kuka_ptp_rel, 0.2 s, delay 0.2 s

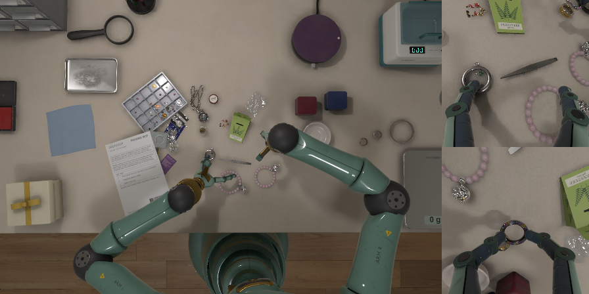R joints 91 25 -91 89 -97 85 -166, 447 -46 47, 1 0 -100, 64 77 0, 18, tips 0 -15 96, 0 14 96. L joints 43 60 -57 128 51 -49 123, 381 95 22, 43 -53 -73, -56 -79 24, 81, tips 0 50 96, 0 -42 99. Torso joints 264. Camera 399 98 924, 4 -1 -100, 0 -100 1

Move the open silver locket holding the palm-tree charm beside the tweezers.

R: GRIP(2.9)
L: PTP_REL {A1 0.85, A2 0.36, A3 0.61, A4 1.09, A5 0.94, A6 -1.19, A7 0.49}
L: GRIP(83.1)
